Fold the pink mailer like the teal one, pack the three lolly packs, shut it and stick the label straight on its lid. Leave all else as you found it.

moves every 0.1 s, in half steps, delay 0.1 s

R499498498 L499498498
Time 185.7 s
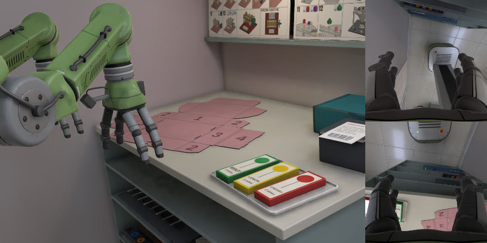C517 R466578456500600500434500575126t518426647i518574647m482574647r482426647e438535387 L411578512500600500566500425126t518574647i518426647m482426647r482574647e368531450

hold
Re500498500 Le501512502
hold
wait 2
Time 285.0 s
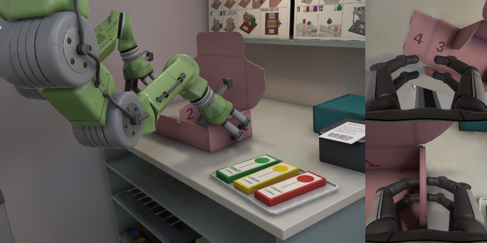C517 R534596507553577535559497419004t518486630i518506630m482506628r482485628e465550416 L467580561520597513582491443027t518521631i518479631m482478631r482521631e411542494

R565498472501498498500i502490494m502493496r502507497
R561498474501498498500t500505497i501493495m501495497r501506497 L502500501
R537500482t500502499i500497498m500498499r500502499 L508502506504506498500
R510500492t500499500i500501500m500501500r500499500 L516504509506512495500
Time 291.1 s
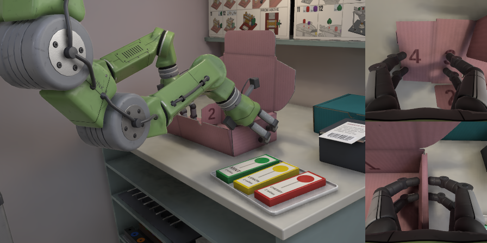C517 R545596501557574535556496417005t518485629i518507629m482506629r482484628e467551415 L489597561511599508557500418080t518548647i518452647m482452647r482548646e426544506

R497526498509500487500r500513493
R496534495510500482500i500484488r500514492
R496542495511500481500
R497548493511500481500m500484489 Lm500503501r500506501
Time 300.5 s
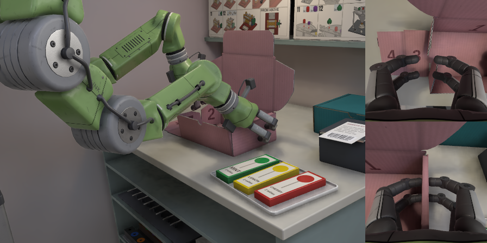C517 R545595501560571536558493419006t518488628i518509626m482507626r482485627e466551414 L504582545522596515556500417026t518521631i518479630m482479630r482521631e427545500

hold
hold
hold
hold
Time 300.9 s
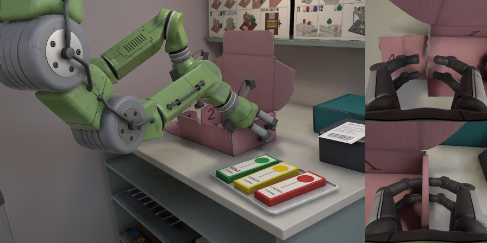C517 R545595501560571536558493419006t518488628i518509626m482507626r482485627e466551414 L505582545523596515556500417026t518521631i518479630m482479630r482521631e426545500

hold
L501536498499500502500
L502568497
L503572495
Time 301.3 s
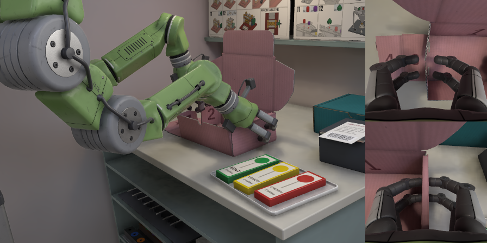C517 R545595501560571536558493419006t518488628i518509626m482507626r482485627e466551414 L505590545522596515556500417026t518521631i518479630m482479630r482521631e426547499

L503554495
L501532498
hold
hold
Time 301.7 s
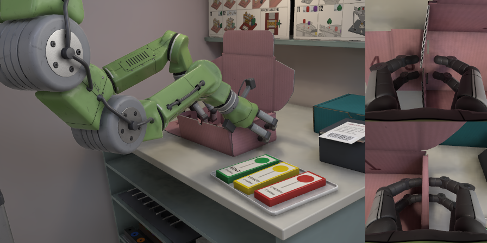C517 R545595501560571536558493419006t518488628i518509626m482507626r482485627e466551414 L505597544522596515556500417026t518521631i518479630m482479630r482521631e425549498

Lt500497500i500503500m500503500r500497500
Lt500495500i500505500m500505500r500495500
Li500505500r500495500
Lt500497500i500505500m500505500r500495500
Lt500497500i500505500m500505500r500495500
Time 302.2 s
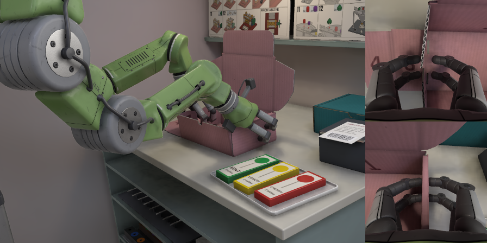C517 R545595501560571536558493419006t518488628i518509626m482507626r482485627e466551414 L505597544522596515556500417016t518516631i518484630m482484630r482516631e425549498

Li500505500m500505500r500495500
Lt500497500i500505500m500505500r500495500
Lt500496500i500505500m500505500r500495500
Lt500496500i500505500m500505500r500495500
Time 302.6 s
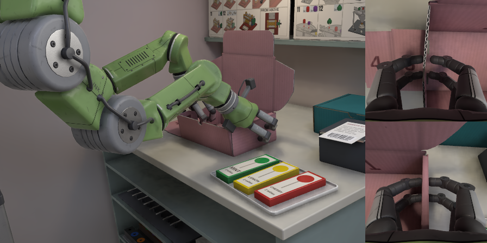C517 R545595501560571536558493419006t518488628i518509626m482507626r482485627e466551414 L505597544522596515556500417006t518512631i518490631m482490631r482510631e425549498

Lt500496500i500505500m500505500r500495500
Lt500496500i500505500m500502500r500495500
Lt500500499i500501499r500499499
Lt500495496i500510493m500511493r500490493
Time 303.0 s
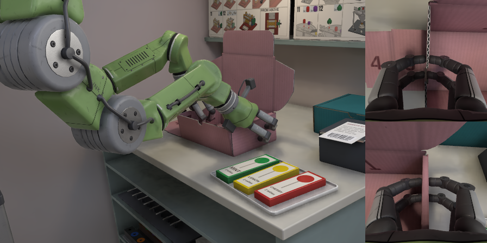C517 R545595501560571536558493419006t518488628i518509626m482507626r482485627e466551414 L505597544522596515556500417000t518509631i518493631m482491631r482508632e425549498

Lt500489491i500518485m500520485r500481485
Lt500484488i500523481m500525480r500476480
Lt500485489i500522482m500524481
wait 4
L498500499
L497506501
L499510502
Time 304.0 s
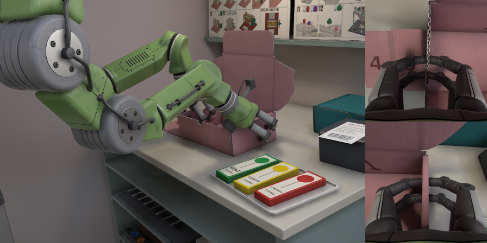C517 R545595501560571536558493419006t518488628i518509626m482507626r482485627e466551414 L506597544522596515557500418000t518508630i518494630m482493630r482507630e425549498

L497516501
L497522501499502502500
L497528501
L497532501
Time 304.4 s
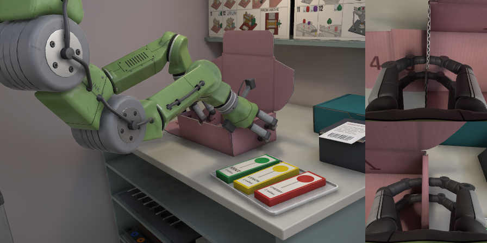C517 R545595501560571536558493419006t518487629i518509627m482507626r482485627e466551414 L506598544523596516556500417000t518508629i518494629m482493630r482507630e425549498

L497532501
hold
hold
R494516498493504495500 L496530499495500507500
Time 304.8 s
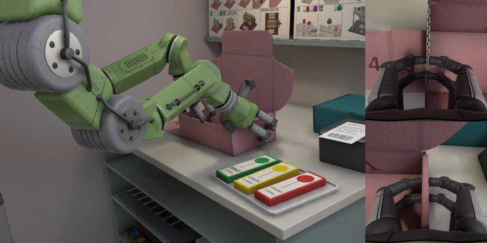C517 R545596501560571536558493419006t518487629i518509627m482507626r482485627e466551414 L506598544523596516556500417000t518508628i518493628m482493630r482507630e425550498

R494508501488504496500 L496532499494500508500
L494534501493502510500
R494508501i500491496 L493534500493502510500
L492534497493500510500
